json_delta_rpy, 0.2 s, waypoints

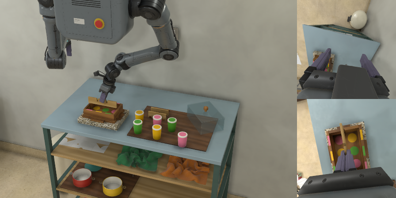R 224 107 128, 0 34 -94, 100 -1 0, 5. L 386 417 278, 1 -1 -100, 100 3 1, 94. Base. Camera -1598 -791 1288, 82 28 -50, 32 -95 0

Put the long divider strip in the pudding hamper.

{"right": {"position": {"x": -0.2, "y": -1.2, "z": -4.9}, "rotation": {"roll": 0.1, "pitch": 0.0, "yaw": 0.0}, "grip": 0.00}, "left": {"position": {"x": 0.1, "y": -0.4, "z": 0.0}}, "base": {"forward": 0.0, "left": 0.2, "turn_left": 0.0}}
